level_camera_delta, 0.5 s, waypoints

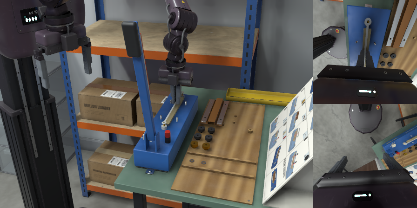R -232 352 843, 0 100 0, 72 0 69, 110. L 50 586 1151, 0 100 0, 95 0 -31, 5. Base. Camera 676, -1 46 89, 100 3 0

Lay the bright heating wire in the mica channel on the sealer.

R500500500500500500500 L500509500500500500502 B500500500
